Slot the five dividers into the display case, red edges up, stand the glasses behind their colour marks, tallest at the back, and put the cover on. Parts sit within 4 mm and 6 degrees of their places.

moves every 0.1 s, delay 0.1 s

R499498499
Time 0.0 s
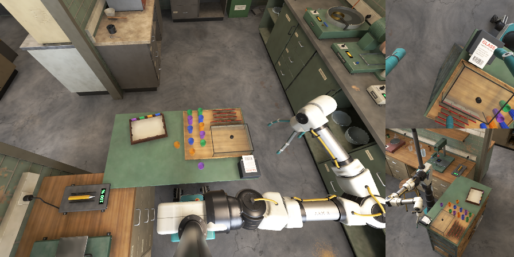C563 R624698335500600500400500495175t500404700i583548700m417548700e643647248 E497563

R502492499502501499500t500506500i495497500m505497500
R507483499506502497500t500512500i490494500m510494500
R514468499511503494500t500512500i490494500m510494500
R520454499516504491500t500511500i491495500m509495500
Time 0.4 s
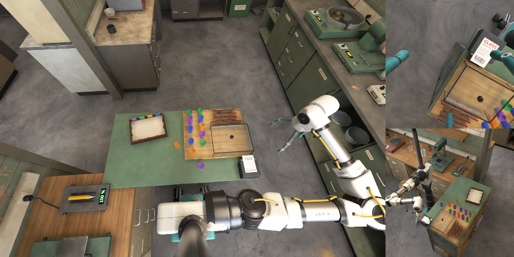C563 R626696335502600503400502496160t500414700i575543700m425543700e643646247 E497563

R523442500519505488500t500511500i490495500m510495500
R525437500520505487500t500511500i491495500m509495500
R524434500520505486500t500511500i491495500m509495500
R523433501521505486500t500511500i491494500m509494500e497496480
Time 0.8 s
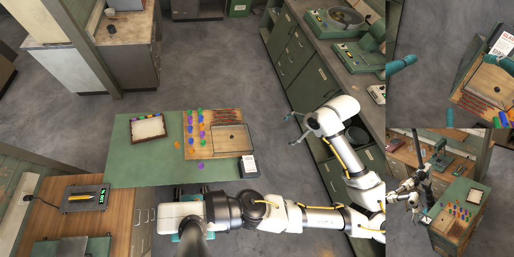C563 R634678338515596523401515503133t500428700i563537700m437537700e642643239 E497563

R521432501521505485500t500511500i491494500m509494500e498500485
R519432502521505485500t500511500i490494500m510494500
R517432503520505484500t500511500i490495500m510495500
R515432505520505484500t500511500i490495500m510495500
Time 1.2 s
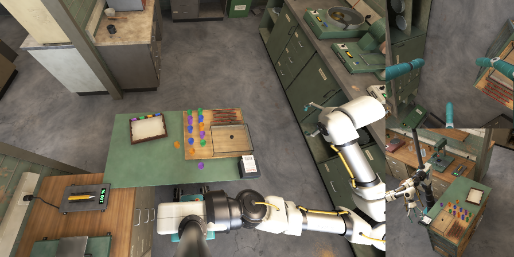C563 R643655340532585543405529513104t500443700i551529700m449529700e642643235 E497563

R512431507520505484500t500512500i490494500m510494500
R509431510520504484500t500512500i490494500m510494500
R506431513520504484500t500512500i490494500m510494500
R502432515521503485500t500512500i489494500m511494500e502505524
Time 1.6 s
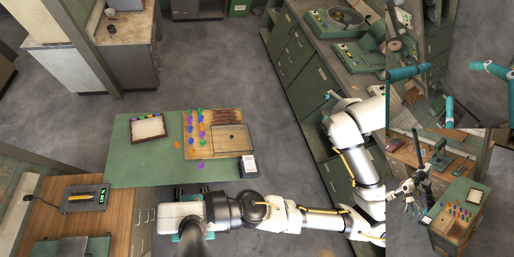C563 R649632343548567557412541526074t500458700i538522700m462522700e642643237 E497563

R499432517522503486500t500512500i489494500m511494500
R497433518523502487500t500513500i489494500m511494500
R496434518523503489500t500513500i489494500m511494500
R496435517524504491500t500507500i489493500m511493500
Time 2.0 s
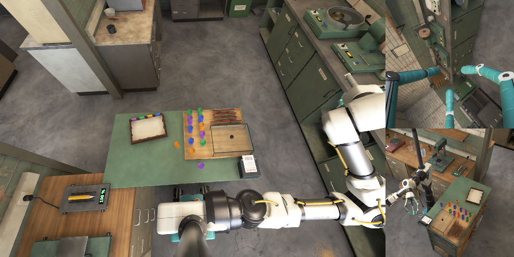C563 R650610349558543569420545539042t500475700i525515700m475514700e643645249 E497563

R496436516525505494500t500506500i495497500m505497500e494514552
R496438515525505496500i495497500m505497500e491510550
R492438512526505498500t500507498i494496498m506496498
R486441509526504501500t500513495i484491494m516491494
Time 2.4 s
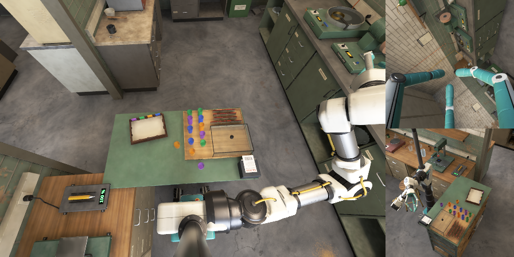C563 R650589355563520575424538554023t500483700i516509700m484509700e641651269 E497563

R481444506526503504500t500499500i499500500m501500500
R477448502525502506500
R478451493525501507500i508504503
R481455483525501507500
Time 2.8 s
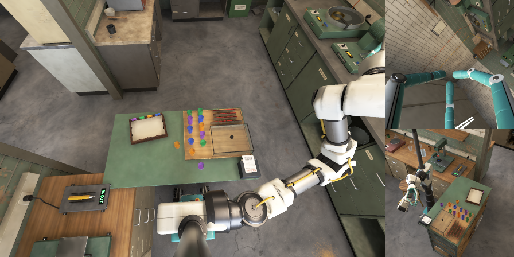C563 R645570357565502576425518564017t500484699i512507699m488507699e635649286 E497563

R488460472525501508500m499500500
R495466464524501509500m499500500
R502472457524501510500
R506478453523502511500
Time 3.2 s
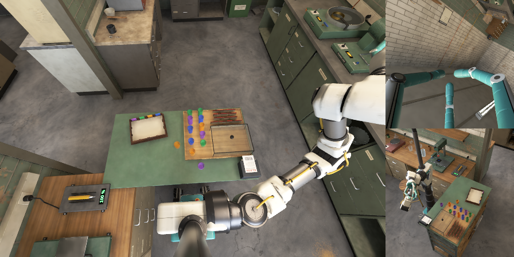C563 R642556349566487574425493566020t500483699i514508699m486508699e632647293 E497563

R510484453522502511500
R512490456519502511500
R510495463516502509500
R509497471512502508500
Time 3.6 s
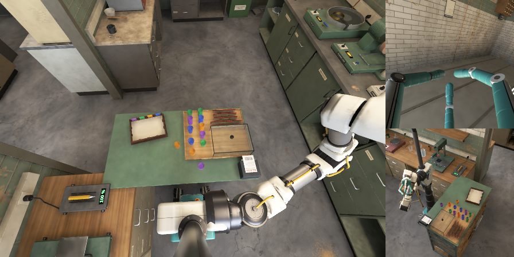C563 R646551335570479568429468563020t500483699i514508699m486508699e632647292 E497563

R505498481508502505500
R502498490504501503500
hold
hold
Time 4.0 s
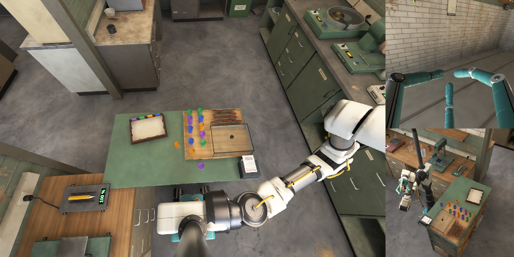C563 R648551329572477565432459561020t500483699i514508699m486508699e633648291 E497563

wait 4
R497498498
R496497497
R495496497
hold
hold
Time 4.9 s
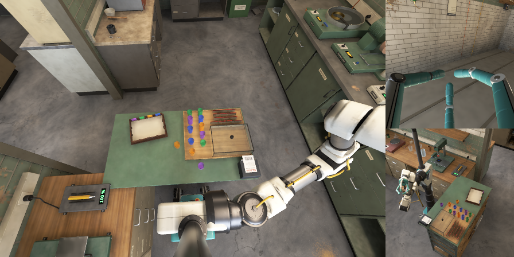C563 R648551328572477565432459561020t500483699i514508699m486508699e633648291 E497563

hold
hold
R498498498 B500500501
B499500505
B498501512
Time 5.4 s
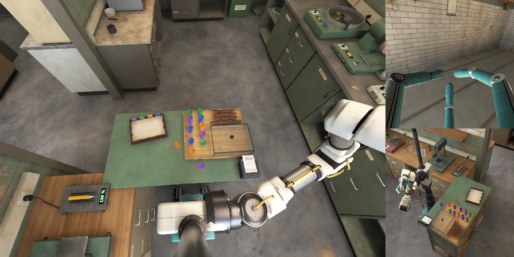C563 R647551328572477565432459561020t500483699i514508699m486508699e633647291 E497563

B498502520
B497502527
B496502534
B495503540
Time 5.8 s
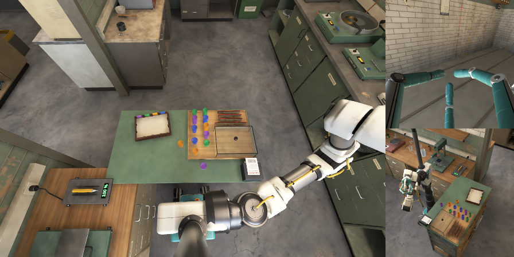C563 R647551328572477565432459561020t500483699i514508699m486508699e633647290 E497563

B494504546
B493504552
B493504558
B492504563
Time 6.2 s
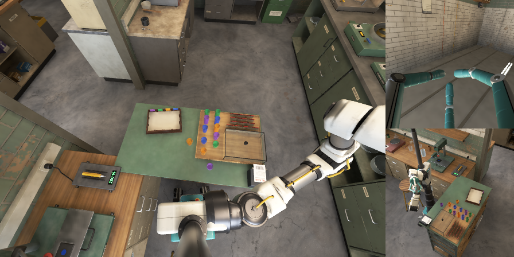C563 R647551328572477565432459561020t500483699i514508699m486508699e634647289 E497563

B491505568
B491505572
B491505576
B490506580
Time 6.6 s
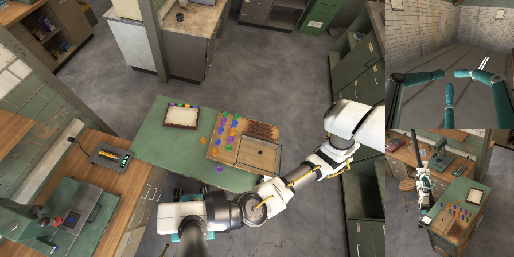C563 R647551328572477565432459561020t500483699i514508699m486508699e634647288 E497563

B489506583
B489506584
B489506586
B489506587
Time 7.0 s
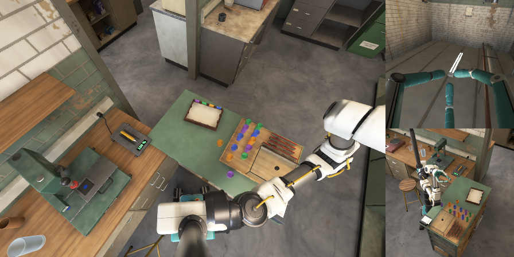C563 R647551328572477565432459561020t500483699i514508699m486508699e634647288 E497563

B489506588
B489506588
B489506587
B489506585
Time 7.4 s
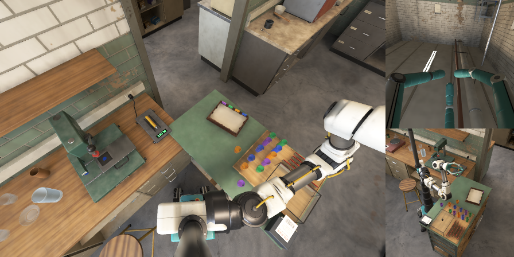C563 R647551328572477565432459561020t500483699i514508699m486508699e634647287 E497563

B489506584
B490506582
B490505579
B490505575
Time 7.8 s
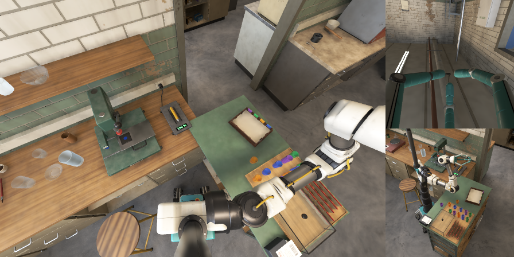C563 R647551328572477565432459561020t500483699i514508699m486508699e635647288 E497563

B491505571
B492505566
B492504561
B493504556
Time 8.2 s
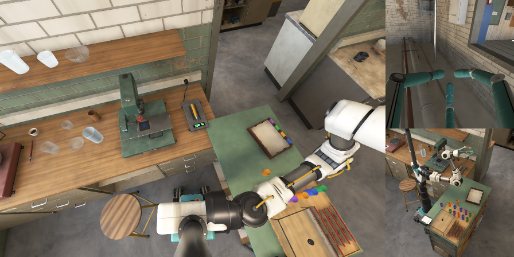C563 R648551328572477565432459561020t500483699i514508699m486508699e634648289 E497563

B494504551
B495503544
B495503538
B496502531
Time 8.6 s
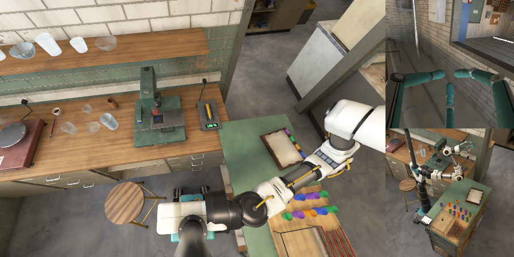C563 R648551328572477565432459561020t500483699i514508699m486508699e634648289 E497563

B497502525
B498501518
B498501511
hold
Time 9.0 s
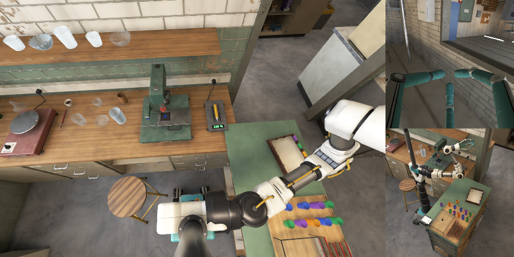C563 R648551328572477565432459561020t500483699i514508699m486508699e633648291 E497563

hold
hold
hold
hold
hold
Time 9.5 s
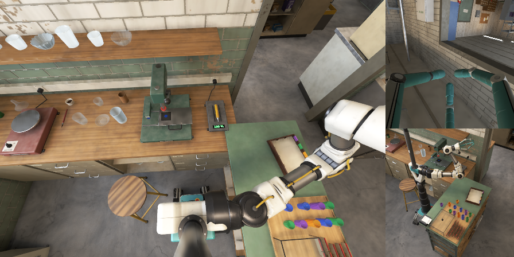C563 R647551328572477565432459561020t500483699i514508699m486508699e633648291 E497563

hold
R498501498e502507496
R498508498e502514496
R498518498e503524495
R498526498e504532494
R498529499e504535493
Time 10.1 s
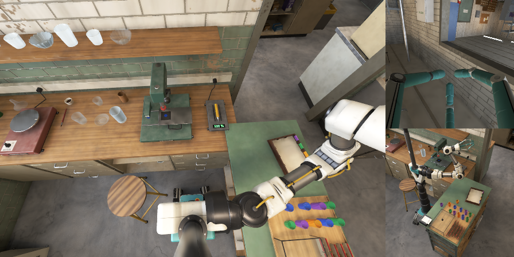C563 R648550328572477565432459561020t500483699i514508699m486508699e633647291 E497563

R498529499e504535494
R498527499e502532495
R497521498e501528499
R497513498e499518501
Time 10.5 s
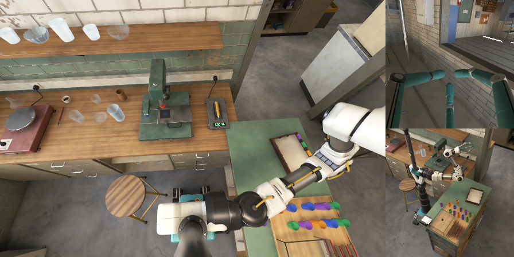C563 R648553328572477565432459561020t500483699i514508699m486508699e634649290 E497563

hold
hold
hold
hold
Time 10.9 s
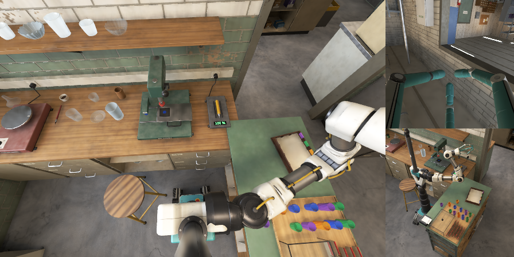C563 R647550327572477565432459561020t500483699i514508699m486508699e633647290 E497563

hold
hold
R498498498 E489499
E468498
E437497
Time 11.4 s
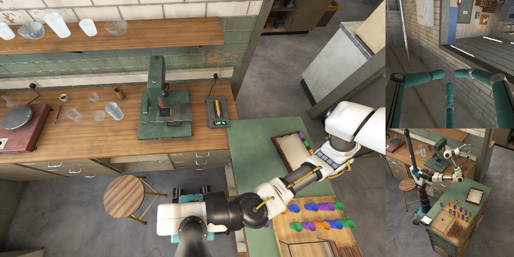C563 R647551328572477566432459560020t500483699i514508699m486508699e633647291 E496563

E405495
E376493
E355492
E342491
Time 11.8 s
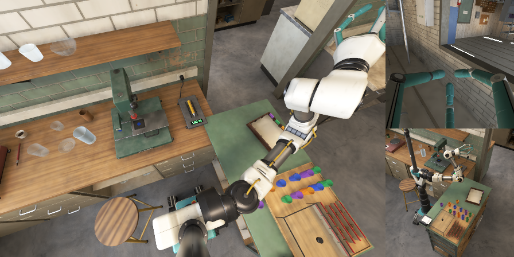C562 R608551370546477586416459534020t500483699i514508699m486508699e606648331 E477562

E338491
E343491
E358492
E381493
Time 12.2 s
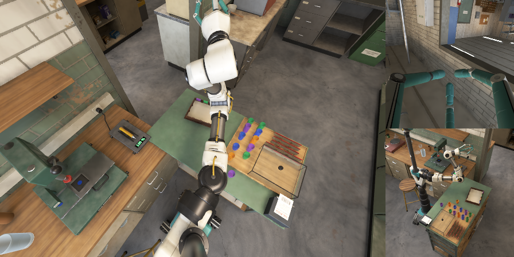C560 R499552407483477596413459475020t500483699i514508699m486508699e523648375 E439560

E411495
E445497
hold
hold
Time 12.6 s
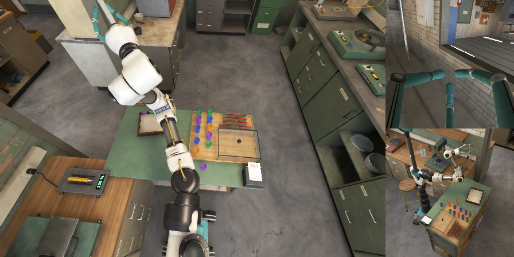C559 R426552390444477580431459440020t500483699i514508699m486508699e461649371 E414558

hold
hold
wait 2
R512499503499502503500
R523500508497503507500
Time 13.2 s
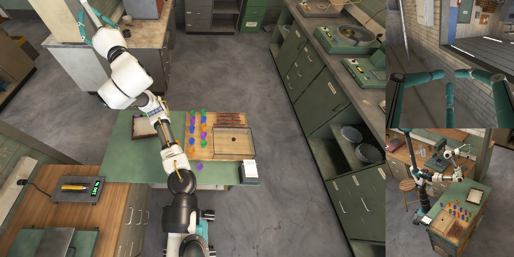C559 R420552387441477578434459438020t500483699i514508699m486508699e455649369 E412558

R540502515494506513500
R553504520493508517500
R561506523492510519500
R565507523491512520500
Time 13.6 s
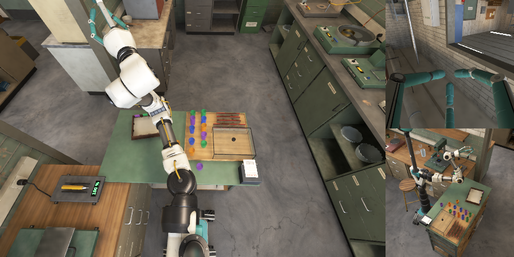C559 R430553392448475582436448443020t500483699i514508699m486508699e459651371 E412558

R565509523491512520500
R565512523490513521500
R564516522490513521500
R563520522490513520500
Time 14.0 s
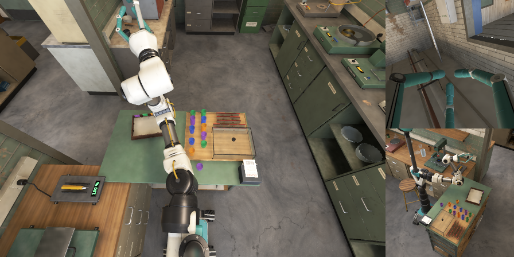C559 R452556400465473590443430457020t500483699i514508699m486508699e463655372 E412558

R561525521490513520500
R559528520489513519500
R558532519489513519500
R557534518488513519500
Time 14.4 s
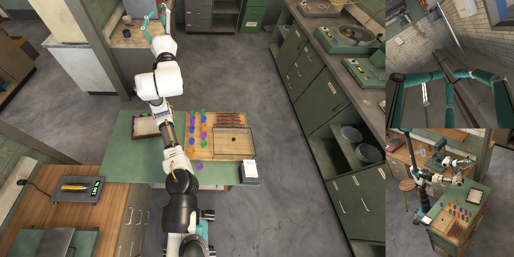C559 R473564408483477596456414472020t500483699i514508699m486508699e461659371 E412558

R556537517488513519500
R555539516487513519500
R554541515487513519500
R553542514486512518500
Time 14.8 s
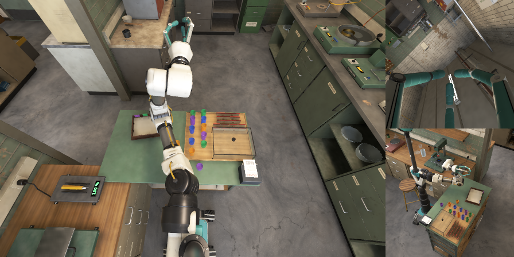C559 R492577415501489599473404489020t500483699i514508699m486508699e458663370 E412558

R552544512486512518500
R551545511486512518500
R550546510486513518500
R549547510485513517500
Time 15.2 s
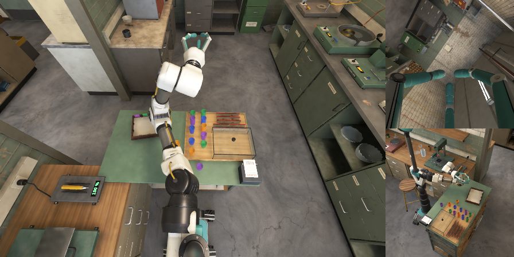C559 R509593420514505599493400506020t500483699i514508699m486508699e457664370 E412558

R548548509484512517500
R547549508484512517500
R547550507484511517500e495488499
R545551506484511516500e489479496
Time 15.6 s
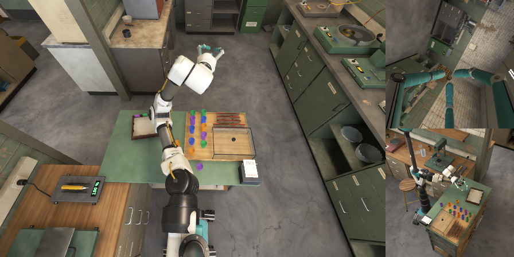C559 R526610423524525594514404522020t500483699i514508699m486508699e458663370 E412558

R543551505483510516500e493480499
R542552504483510516500
R542553503482510516500
R542555502482510516500
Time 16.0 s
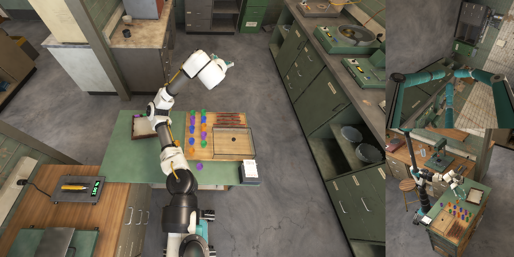C559 R540628425528546584534413537020t500483699i514508699m486508699e457657370 E412558

R540556501482510516500
R539557499482510515500
R537558498482510515500
R535559497482509515500
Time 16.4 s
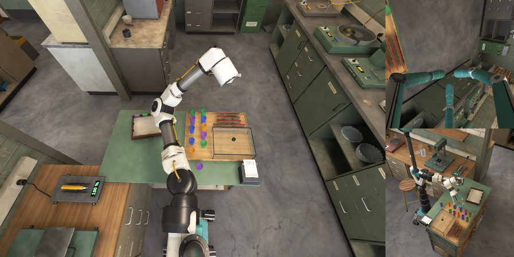C559 R553648425526567570553430548020t500483699i514508699m486508699e464654372 E412558

R533560496482509515500
R531562496482509514500
R528564495481510514500
R525565494481510513500
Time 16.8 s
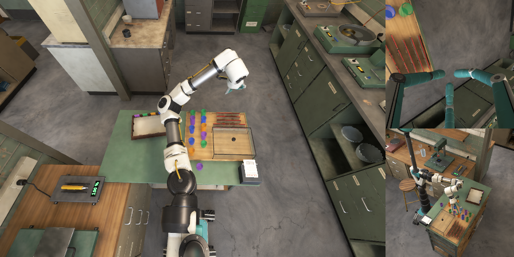C559 R563669423520583552568451554020t500483699i514508699m486508699e472653374 E412558

R521566493480509512500
R519567492480509511500
R515568492480509511500
R512568491481509510500
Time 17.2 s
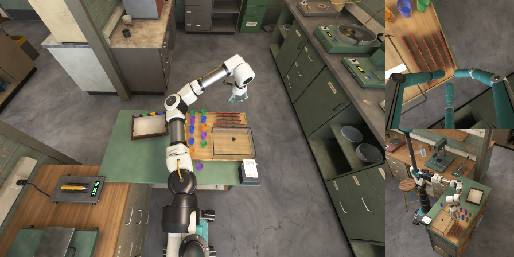C559 R570691419511595530580473554020t500483699i514508699m486508699e481653375 E412558

R509563491482508508500
R506557491484507506500
R503545492487505504500
R501533493490504503500
